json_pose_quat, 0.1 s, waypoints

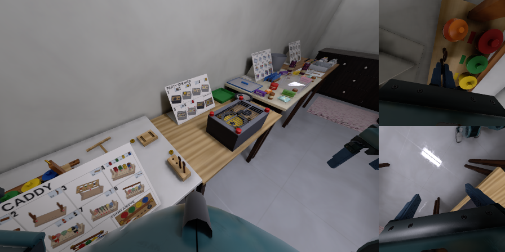R 325 -462 283, 0 0 -100, 0 100 0, 110. L 206 612 112, 0 1 -100, 64 77 1, 6. Base. Camera 113 3 606, 74 3 -67, 4 -100 0
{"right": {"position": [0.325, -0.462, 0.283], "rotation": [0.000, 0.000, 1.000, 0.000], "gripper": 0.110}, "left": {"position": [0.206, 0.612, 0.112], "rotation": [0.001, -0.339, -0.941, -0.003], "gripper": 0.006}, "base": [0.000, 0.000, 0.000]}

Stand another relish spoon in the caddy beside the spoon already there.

{"left": {"position": [0.206, 0.612, 0.111], "rotation": [-0.003, -0.339, -0.941, 0.004], "gripper": 0.028}}
